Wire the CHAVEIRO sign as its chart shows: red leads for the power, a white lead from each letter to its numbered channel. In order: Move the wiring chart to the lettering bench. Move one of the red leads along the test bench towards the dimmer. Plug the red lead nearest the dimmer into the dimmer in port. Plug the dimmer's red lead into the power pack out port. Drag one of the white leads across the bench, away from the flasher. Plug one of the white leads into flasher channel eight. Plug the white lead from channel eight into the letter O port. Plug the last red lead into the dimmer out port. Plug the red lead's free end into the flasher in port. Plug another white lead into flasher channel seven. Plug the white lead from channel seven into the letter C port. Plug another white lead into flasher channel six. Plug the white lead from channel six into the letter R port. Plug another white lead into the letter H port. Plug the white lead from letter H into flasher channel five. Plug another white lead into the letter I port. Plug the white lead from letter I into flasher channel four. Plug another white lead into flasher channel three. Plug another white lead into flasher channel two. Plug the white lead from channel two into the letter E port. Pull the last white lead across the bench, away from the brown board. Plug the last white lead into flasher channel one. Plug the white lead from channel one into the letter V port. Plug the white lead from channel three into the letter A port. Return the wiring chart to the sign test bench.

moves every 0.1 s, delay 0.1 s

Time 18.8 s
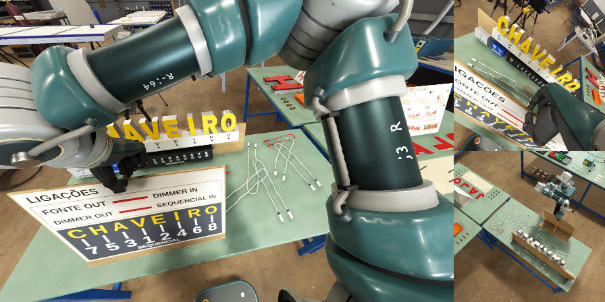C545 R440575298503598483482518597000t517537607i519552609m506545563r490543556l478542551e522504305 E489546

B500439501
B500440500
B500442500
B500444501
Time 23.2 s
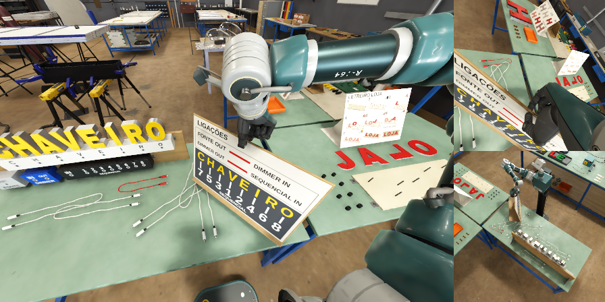C545 R510575328489598485558518579000t518536607i519552609m506545563r490543556l478542551e581514294 E489546

R534498514500511499500e522512488
R534498514500511499500e520513489
R534498514500511500500e519513489
R534498514500510500500e518513489
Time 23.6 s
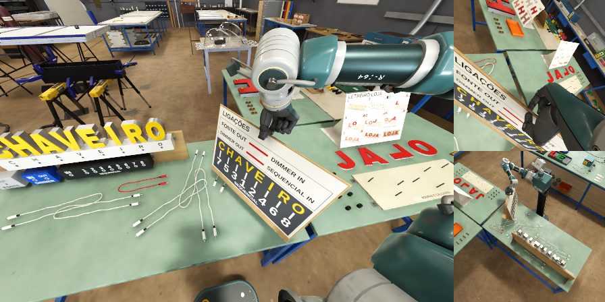C545 R526575335487598488571518568000t518536607i519552609m506545563r490543556l478542551e590519289 E489546

R534498515500510499500e516513490
R534498514500511499500e513512491
R533497514500511500500e513512491
R534498514500511500500e511511492
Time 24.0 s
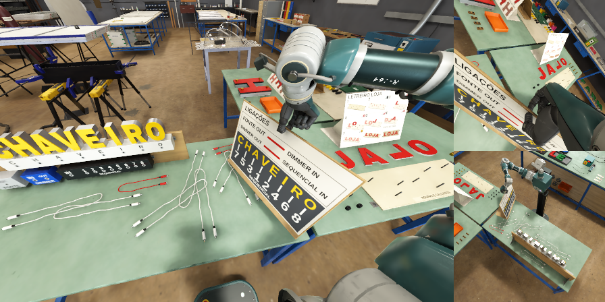C545 R541575341486598490581518556000t518536607i519552609m506545563r490543556l478542551e597525285 E489546

R534499515501511499500e510510493
R534498514501511499500e508509494
R534498514500512499500e506507495
R534499515500512500500e505507496
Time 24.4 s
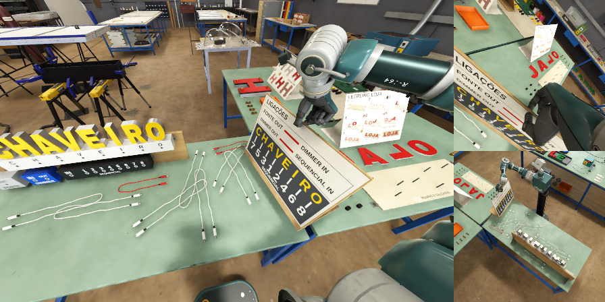C545 R556575348484598492589517542000t518536607i519552609m506545563r490543556l478542551e601529281 E489546

R533500515500512500500e504507498
R533500514500513500500e503505499
R532502513500513499500e502504500
R525510510501509499500e502507501
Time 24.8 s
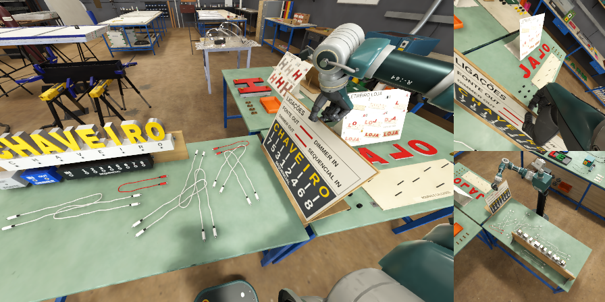C545 R572576354483598495595518525000t518536607i519552609m506545563r490543556l478542551e602532280 E489546

R518520507501505500500e503509500
R518525504500502504500
R522524503499501508500
R527522503498500511500
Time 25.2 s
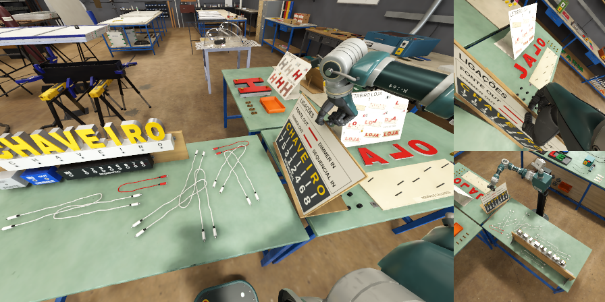C546 R582585358481598497597520516000t518536607i519551609m506545563r490543556l478542551e604535280 E489546

R529519504498500512500e509521493
R528516504498500512500e507519494
R526514503498500512500e504511496
R521512503498500510500
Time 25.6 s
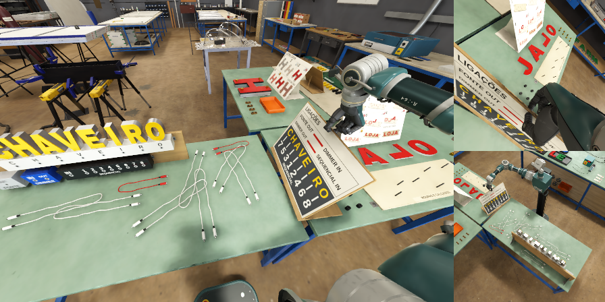C545 R594594360464593494592536515000t518536607i519552609m506545563r490543556l478542551e607544277 E489546

R516511502499500508500
R512510501499500506500
R509509500499500505500
R504506499499500503500
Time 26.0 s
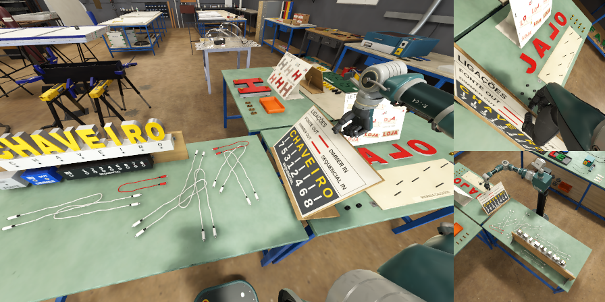C545 R602598362452588493586548514000t518536607i519552609m506545563r490543556l478542551e607545277 E489546

hold
hold
R497504498500500500500t501516491i504483486
Rt500506497i501494496
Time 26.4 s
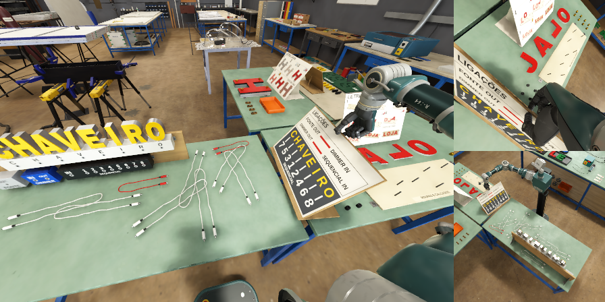C545 R604598362450586492585551514000t518536607i519551608m506545563r490543556l478542551e607546278 E489546

Rt500499500i500500501
Rt500499500i500502501
Rt500498500
Rt500498500i499503500
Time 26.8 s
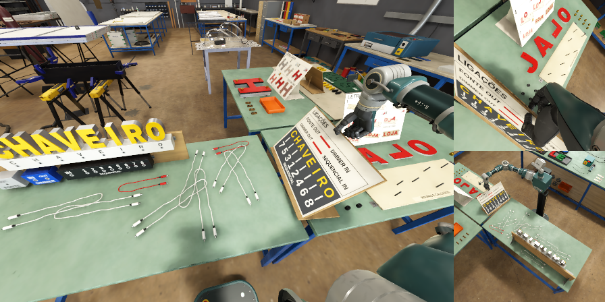C545 R604599362450586492585551514000t518534606i519552609m506545563r490543556l478542551e607546277 E489546

Rt500494501i499507499m500500502r500499501l500499501
Rt499490501i498512499m500499506r500499502
R498499498t499493500i499510499m500499504r500500505l501498505
Rt499499499m500500506r500499504l501499504
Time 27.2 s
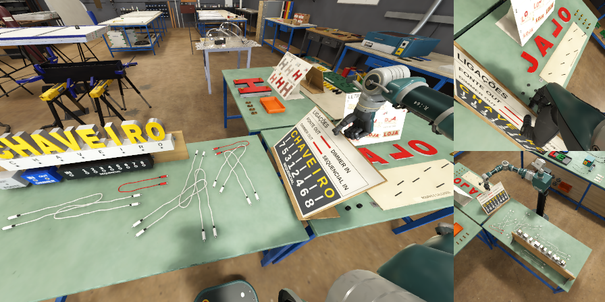C545 R603600362450586492585551514008t518529607i518559608m506544565r490542556l478541551e608546277 E489546

Rt500504499m500500506r500499507l501499506
hold
Rm500499504r500499505l501499504
Rm500500503r500500502l500500502
